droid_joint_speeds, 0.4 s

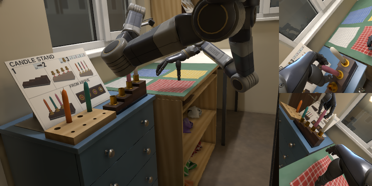R joints 91 24 -55 108 64 -83 -46, 437 -331 842, 27 14 -95, 84 45 31, 96, tips 15 -12 123, 21 106 124, 4 106 125, -13 107 122, -28 104 102. L joints -3 74 -58 76 39 -86 39, 551 -110 957, 2 -1 -100, -91 42 -2, 32, tips 16 -24 125, 24 -72 126, 6 -70 125, -10 -41 58, -22 -40 52. Torso joints 500. Base. Camera -28 791 1121, 48 -83 -29, -87 -48 -8

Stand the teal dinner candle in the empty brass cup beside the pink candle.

[0.00, 0.00, 0.00, 0.00, 0.00, 0.00, 0.00, 0.00, 0.000, 0.000, 0.000, 0.000, 0.000, 0.000, 0.000, 0.000, 0.000, 0.000, 0.000, 0.000, 0.000, 0.000, 0.000, -0.04, 0.13, 0.09, -0.04, 0.07, -0.11, -0.04, 0.56, -0.003, -0.001, 0.000, -0.002, 0.005, 0.000, 0.000, 0.000, 0.000, 0.000, -0.005, 0.010, -0.002, -0.001, 0.008, 0.000, 0.000, 0.000, 0.000]
